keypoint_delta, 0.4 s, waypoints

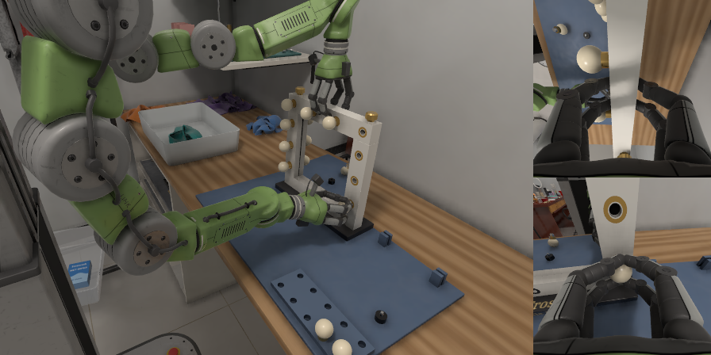R 214 505 729, 86 28 43, 45 -1 -89, 0, tips 21 -2 141, 18 7 144, -18 8 144, -18 -12 145. L 176 286 867, 2 100 1, 83 -2 56, 26, tips 18 23 144, 18 -20 144, -18 -20 144, -18 23 144. Base. Camera 1391, 1 50 87, 100 -2 0

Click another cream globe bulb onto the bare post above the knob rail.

R499501500482501534515501469t497474507i500517503m500517503r500487502 L501515501483502490507500506t500461478i500549464m500549464r500448464 B500500500
